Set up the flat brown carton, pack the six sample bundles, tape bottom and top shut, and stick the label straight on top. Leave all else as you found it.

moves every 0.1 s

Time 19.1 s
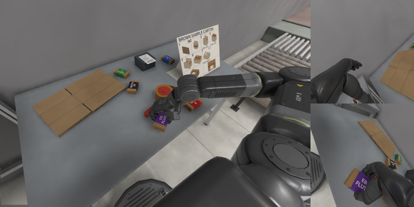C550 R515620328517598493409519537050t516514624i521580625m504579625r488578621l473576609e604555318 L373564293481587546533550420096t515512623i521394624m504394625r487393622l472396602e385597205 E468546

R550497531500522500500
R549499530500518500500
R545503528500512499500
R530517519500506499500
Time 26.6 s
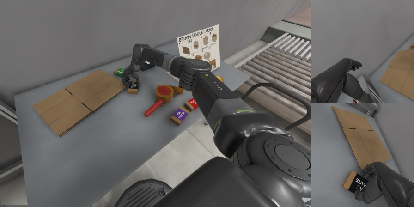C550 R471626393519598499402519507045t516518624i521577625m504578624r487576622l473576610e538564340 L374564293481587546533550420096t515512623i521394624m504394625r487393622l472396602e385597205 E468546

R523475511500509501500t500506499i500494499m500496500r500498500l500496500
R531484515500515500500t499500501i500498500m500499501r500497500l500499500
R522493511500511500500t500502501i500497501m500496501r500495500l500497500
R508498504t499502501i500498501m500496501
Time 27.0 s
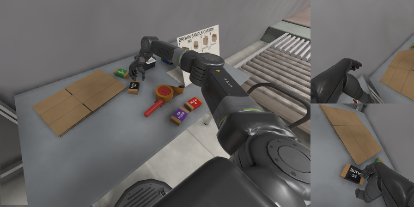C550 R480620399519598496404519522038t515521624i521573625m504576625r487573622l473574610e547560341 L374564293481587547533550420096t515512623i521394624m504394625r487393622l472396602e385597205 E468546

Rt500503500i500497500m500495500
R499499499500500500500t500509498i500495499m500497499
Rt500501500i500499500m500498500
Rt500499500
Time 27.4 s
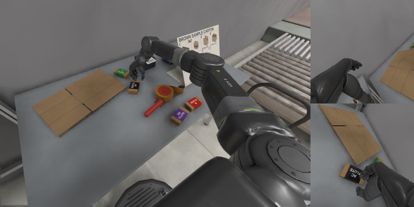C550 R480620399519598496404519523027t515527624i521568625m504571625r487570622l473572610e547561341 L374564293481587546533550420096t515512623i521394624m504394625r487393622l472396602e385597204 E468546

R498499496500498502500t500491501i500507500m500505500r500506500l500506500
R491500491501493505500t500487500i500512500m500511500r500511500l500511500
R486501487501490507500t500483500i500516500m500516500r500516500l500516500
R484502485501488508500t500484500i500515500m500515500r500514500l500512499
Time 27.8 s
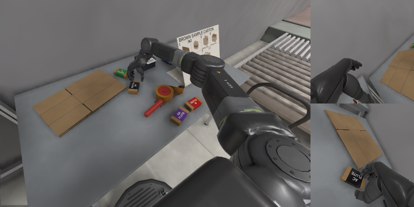C550 R476620396513599498402513515051t515514624i521580626m504581625r487581622l472584610e548562341 L374564293481587546533550420096t515512623i521394624m504394625r487393622l472396602e385597204 E468546

R487502487501490507500m500509500
Rl500503499
hold
hold
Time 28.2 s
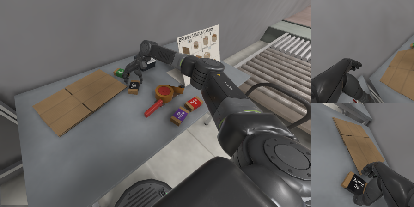C550 R473621393507600500400507506070t515504624i521589625m504589625r487589622l473588609e548564341 L374564293481587546533550420096t515512623i521394624m504394625r487393622l472396602e385597204 E468546

hold
hold
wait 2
R500511499
R500523499
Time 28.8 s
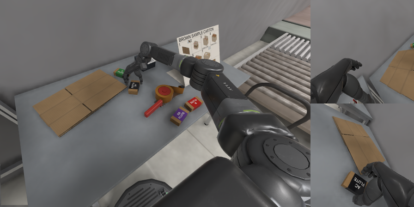C550 R472625393507600499400507506071t515504624i521589625m504589625r487589622l472592608e548565340 L374564293481587546533550420096t515512623i521394624m504394625r487393622l472396602e385597205 E468546

R501529499
R502526500
R502516499
hold
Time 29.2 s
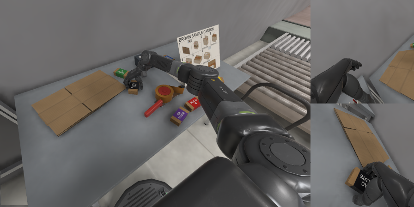C550 R473634393507600499400507506070t515504624i521589625m504589625r487589622l472592608e546571339 L374564293481587546533550420096t515512623i521394624m504394625r487393622l472396602e385597204 E468546

R500499499
Rm500501500
Rt500503500i500497500m500497500r500498500l500497501
Rt500509500i500492500m500492500r500492500l500492501
Rt500512500i500488500m500488500r500489500l500488501
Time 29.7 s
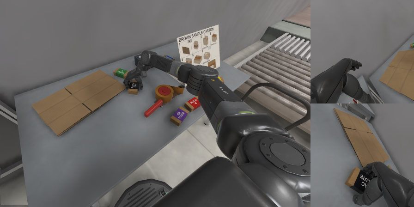C550 R473634393507600500400507506065t515506624i521586625m504586625r487587622l472588609e546571339 L374564293481587546533550420096t515512623i521394624m504394625r487393622l472396602e385597204 E468546

Rt500512500i500488500m500488500r500488500l500489500
Rt500511500i500488500m500488500r500488500l500490499
Rt500507500i500498500m500500499r500499500l500498500
Rt501524496i500492498m500498498r501497499
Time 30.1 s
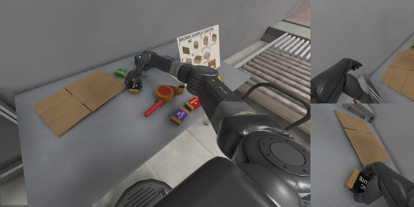C550 R473634393507600500400507506052t516510625i521577626m504577626r487576622l472575609e546571339 L374564293481587546533550420096t515512623i521394624m504394625r487393622l472396602e385597204 E468546

Rt502540490i500486497m501495498r501499499l500502500
Rt502541488i500481496m501491497r501495499
Rt502541487i499476495m501486497l500498500
Rt502540488
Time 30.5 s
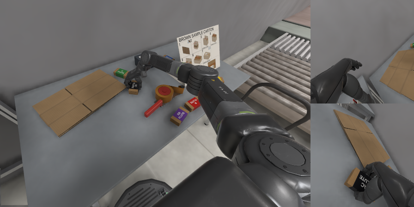C550 R473634393507600500400507506050t516515624i521580625m504580625r488579622l472578609e546571339 L374564293481587546533550420096t515512623i521394624m504394625r487393622l472396602e385597204 E468546

Rm500486497l500497500
Rt501540488i500476495
hold
hold
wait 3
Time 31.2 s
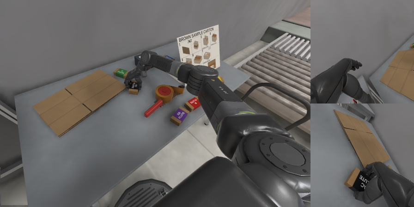C550 R473634393507600500400507506049t517514625i521579625m504579625r487578622l472576609e546571339 L374564293481587546533550420096t515512623i521394624m504394625r487393622l472396602e385597204 E468546

R501484499t499540487r500494499l501498500
R502471500e507484503
R510469506500504500500
R521477512500509500500
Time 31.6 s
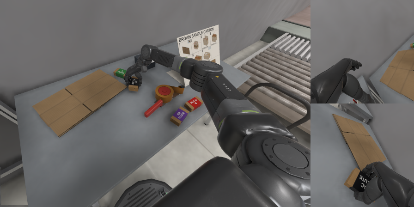C550 R474625394507600500401507508049t516514624i521579625m504579625r487578622l473576609e549566340 L374564293481587546533550420096t515512623i521394624m504394625r487393622l472396602e385597204 E468546

R531487518500513500500
R537494522500516500500
R540498523500518500500
R540499523500518500500
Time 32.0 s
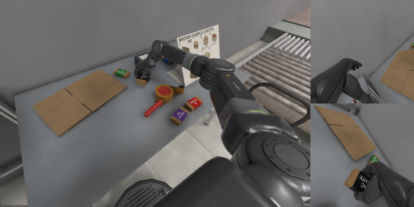C550 R489622402507600498405507530049t516514624i521579625m504579625r487578622l473576609e558564340 L374564293481587546533550420096t515512623i521394624m504394625r487393622l472396602e385597204 E468546

R539500523500517500500e516495498
R536504521500516500500
R525514514501511500500
R512525506501505500500
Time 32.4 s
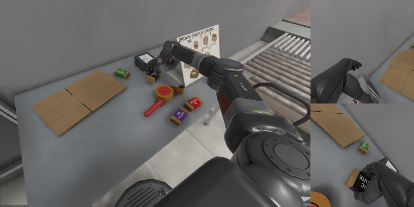C550 R503625411506600496414507550049t516514624i521579625m504579625r487578622l473576609e564564339 L374564293481587546533550420096t515512623i521394624m504394625r487393622l472396602e385597205 E468546

R503526501
R500519500
R499509499500500500500
Rt498541487
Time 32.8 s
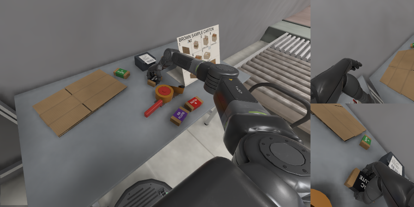C550 R504634412506600496415507551049t516514624i521579625m504579625r487578622l473576609e562568338 L374564293481587546533550420096t515512623i521394624m504394625r487393622l472396602e385597204 E468546

hold
hold
Rt499531492i500483497m501490498r501496499l500498500
Rt500511499i500494500m500497500r500498500l500499500
Rt501500500i500501500m500501500r500501500l500501500
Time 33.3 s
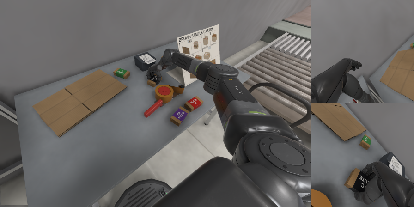C550 R503634412506600496415507551050t515513624i521579625m504579625r487578622l472577609e562568338 L374564293481587546533550420096t515512623i521394624m504394625r487393622l472396602e385597204 E468546

Rt500499500i500502500m500501500
Rt500499500i500502500m500502500r500502500l500502500
Rt500499500i500502500m500502500r500503500l500503500
Rt500495500i500505500m500506500r500506500l500508500
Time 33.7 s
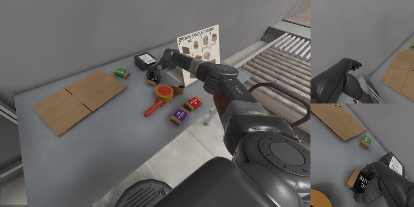C550 R503634412506600496414507551056t516511625i521582626m504581625r487581622l473580609e562568338 L374564293481587546533550420096t515512623i521394624m504394625r487393622l472396602e385597204 E468546

Rt500491500i500510500m500510500r500510500l500510500
Rt499493500i500507500m500507500r500507500
Rt499497500i500503500m500503500
Rt500501500l500501500
Rl500502499
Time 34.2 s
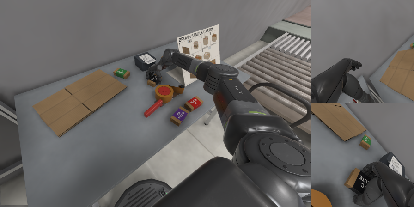C550 R503634412506600496414507551070t515504625i521589626m504589625r487589622l472590609e562568338 L374564293481587546533550420096t515512623i521394624m504394625r487393622l472396602e385597204 E468546

Rt500501500
hold
hold
R501478499
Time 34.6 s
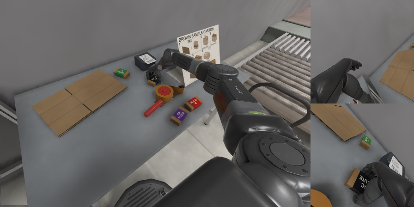C550 R503634412506600496414507551069t515505625i521589626m504589625r487589622l473588610e562568338 L374564293481587546533550420096t515512623i521394624m504394625r487393622l472396602e385597204 E468546

R500457498
R497447497e510475502
R491454493e505477502
R476475484501501502500
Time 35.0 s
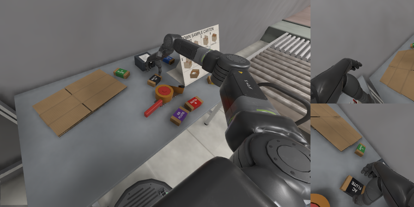C550 R501613410505600497415506552069t515505625i521589626m504589625r487589622l473587610e566559339 L374564293481587546533550420096t515512623i521394624m504394625r487393622l472396602e385597205 E468546

R460497474502501503500
R453509468502501503500
R452510468502501504500
R452510467503502504500e488503502
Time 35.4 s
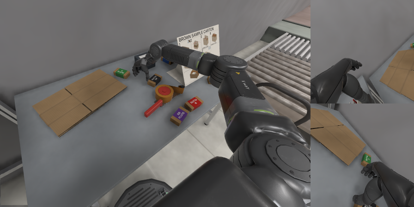C550 R481617397500600500415500553069t515505625i521589626m504589625r487589622l473587610e565561339 L374564293481587546533550420096t515512623i521394624m504394625r487393622l472396602e385597205 E468546

R452510468503502504500e484502503
R452509468502501504500e479504503
R456509470501501503500e477506503
R472504481
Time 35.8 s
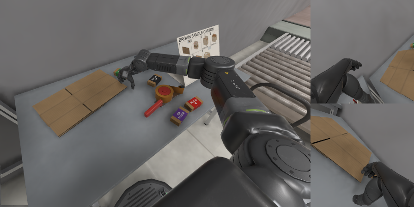C550 R462621385496600503417495555069t515505625i521589626m504589625r487589622l473587610e557562340 L374564293481587546533550420096t515512623i521394624m504394625r487393622l472396602e385597205 E468546

hold
hold
hold
R501499499
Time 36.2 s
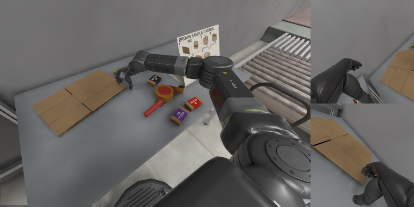C550 R461621384496600503417495555069t515505625i521589626m504589625r487589622l473587610e555562341 L374564293481587546533550420096t515512623i521394624m504394625r487393622l472396602e385597205 E468546

hold
Rt505503501i500503499
Rt531520499i501514497m500510501r500504500l499504499
Rt552545487i503534488m500532498r499520498l497506498
Rt551567468i505544479m500553485r498534492l492519491
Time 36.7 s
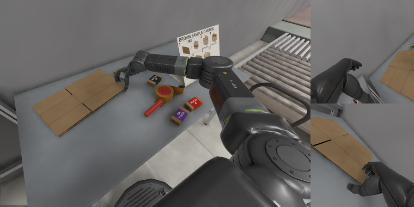C550 R461621384496600503417495555066t545522624i522604622m504601627r487595622l473590609e555562341 L374564293481587546533550420096t515512623i521394624m504394625r487393622l472396602e385597205 E468546

Rt519576454i504534480m501546482r496547478l489528482
Rt490560460i503518487m501527484r497535479l490528480
Ri501509492m501511491r498520485
Rt488513492i501507493m500508492r499507493
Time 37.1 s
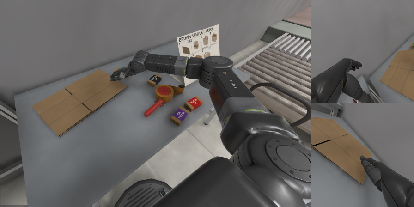C550 R461621384496600503417495555028t559601575i526641601m504648607r483643600l461620589e555562341 L374564293481587546533550420096t515512623i521394624m504394625r487393622l472396602e385597205 E468546

Rt494504498
R490502493501500501500t497501501i500502497m500504496
R470506480502501502500t498501500l500500499
R454509469502501503500
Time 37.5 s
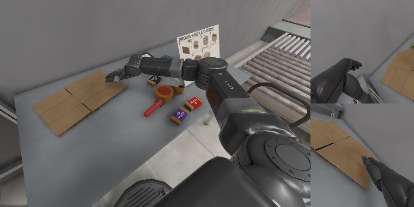C550 R452623379494600504417492556030t556604575i527643597m504654602r483644598l461620589e551564340 L374564293481587546533550420096t515512623i521394624m504394625r487393622l472396602e385597205 E468546

R450510467502501504500
R451510467503502504500t501500500l499503496e463513496
R451510467503502504500e461513493
R450510467503501504500t499500500e458514490
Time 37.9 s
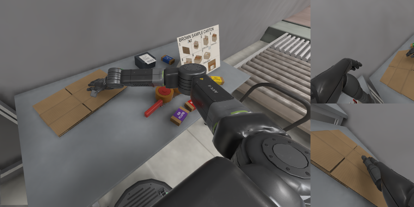C550 R431628365489599508419486557030t557603575i527644597m504654602r483644598l461620589e536569339 L374564293481587546533550420096t515512623i521394624m504394625r487393622l472396602e385597205 E468546

R451510468503501504500t497501500e457515487
R462507474
R482503486t496502500
Rt501500500
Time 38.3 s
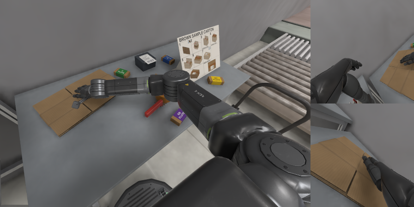C550 R418631357486599510420483558029t554605575i527644597m504653602r483644598l461620589e523574335 L374564293481587546533550420096t515512623i521394624m504394625r487393622l472396602e386597205 E468546

hold
hold
Rt502499500
R500500500t501500500
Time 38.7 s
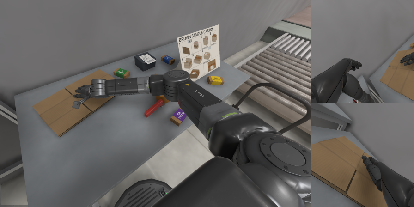C550 R418631357486598510420483558030t556604575i527644597m504654602r483644598l461620588e523574335 L374564293481587546533550420096t515512623i521394624m504394625r487393622l472396602e385597205 E468546

R501507500
R502514499t499500500
R502517499t498501500
R501517500t497501500
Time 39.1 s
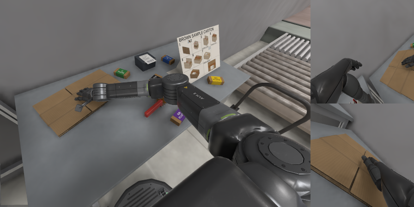C550 R418637357486599510420483558030t556604575i527644597m504654602r483644598l461620588e522577333 L374564293481587546533550420096t515512623i521394624m504394625r487393622l472396602e385597205 E468546

R501517500t495502500
R501517499t499501500
R501517499t502499500
R502516499t501500500
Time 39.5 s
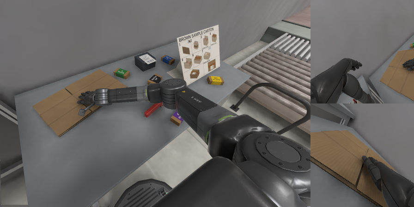C550 R418644357485598511420481557031t556604574i526644595m504656598r482646596l461621588e521581332 L374564293481587547533550420096t515512623i521394624m504394625r487393622l472396602e385597205 E468546

R503513500t501500500m500498502
R502510500i500498502
Rm500496505r500498503
Rm500495506
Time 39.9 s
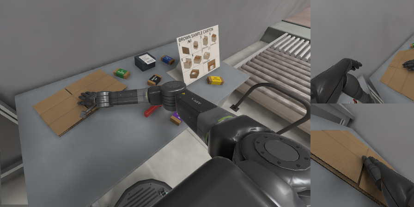C550 R417645358483598513421479557032t556604574i526646594m504658596r482647594l461621588e521583331 L373564293481587546533550420096t515512623i521394624m504394625r487393622l472396602e385597205 E468546

R505507498t501500500i501498503m501495506r500497504l499502496
R517506491497497496500t500500499m501494507r500496505l499503496e512495506
R529506482497493496500t501500500i501497504m501492510l500500499e527495510
R537506476497492497500t497501500i500495506m501491511l500502497e535497510
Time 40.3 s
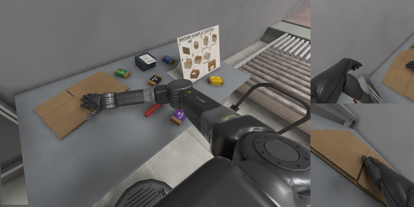C550 R424645353482598512417479552033t557603574i527646593m504657597r482647595l460621588e528583333 L374564293482587546533550420096t515512623i521394624m504394625r487393622l472396602e386597205 E468546

R539507475497492497500t494502501i500495507m501491511
R539507475497491496500t496501500i500494507r500495505l500502497
R538507475497491496500t504499500i500495506m501490511r500495505l499502497
R538508475497491496500t501500500i500494506m501490511r501495506
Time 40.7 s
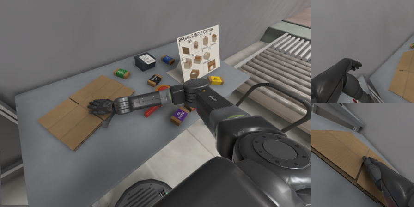C550 R437645345481598510412478542031t553605574i527645596m504656599r482646596l461620588e544583336 L373564293481587547533550420096t515512623i521394624m504394625r487393622l472396602e385597205 E468546

R538509475497491496500t502499500m501490511r501495506
R538509474497491495500m501489511e529491502
R538509474498491495500i500495505m502489512e528489502
R538509474498491495500m502488512
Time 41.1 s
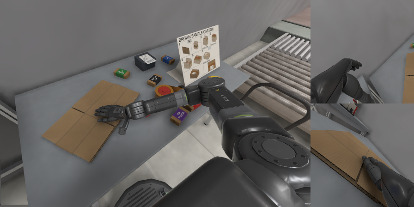C550 R452644334479597508407477529030t555604574i527643596m504655600r482645598l460620588e558581336 L373564293481587546533550420096t515512623i521394624m504394625r487393622l472396602e385597205 E468546

R538509474497491495500i500495505
R538509474497490495500i500495506m502488512
R536507476497491494500i500495506m502488512
R525495483497494494500m502488512
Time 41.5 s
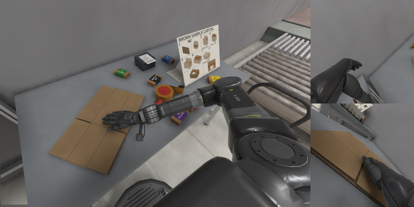C550 R466644325479598505404478518029t555604574i527643598m504654601r482644599l460620588e571578333 L373564293481587547533550420096t515512623i521394624m504394625r487393622l472396602e385597205 E468546

R512482492i500496505
R504472498i500497503m502490510r501498501
R501466499i500503497m501492507r500503497e499474507
R500463499i500504495m499507494r500504496e500474506
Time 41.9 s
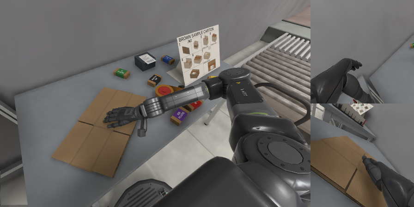C550 R468632324482598503403482517022t555604574i527640601m506641614r483643600l460621588e574569335 L373564293481587546533550420096t515512623i521394624m504394625r487393622l472396602e385597205 E468546

R500466499m499509492e501479504
R501479499i500502497m499509492r500501498e501487502
Rm499505494
hold
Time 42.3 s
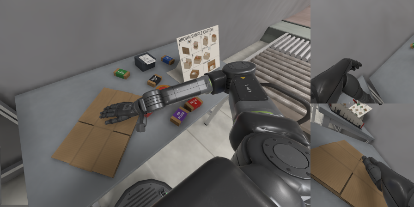C550 R468625324483598503403483517028t555604574i527643597m505651605r483644598l460621588e574564336 L373564293481587546533550420096t515512623i521394624m504394625r487393622l472396602e385597205 E468546

hold
hold
R521493504496508497500
R542486508490516494500
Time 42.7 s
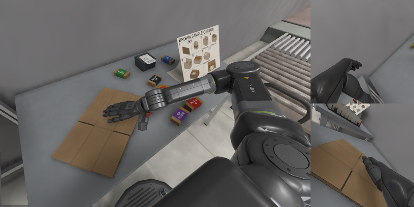C550 R474624325486599500404487525029t555604574i527643597m504653602r483645597l460621588e577563335 L373564293482587546533550420096t515512623i521394624m504394625r487393622l472396602e385597205 E468546

R551483509486522492500
R549484509484524490500
R546484509483526490500
R543484509483527490500
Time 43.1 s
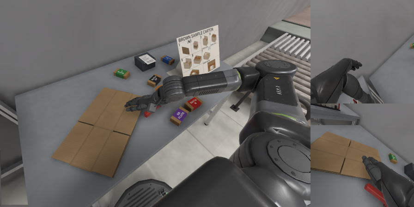C550 R494617328495598480419508558029t555604574i527643597m504653602r483645597l460621588e592556328 L373564293481587546533550420096t515512623i521394624m504394625r487393622l472396602e385597205 E468546

R543485509483527490500
R544484509482527491500
R545484509482527492500l500502497
R547483510483528492500
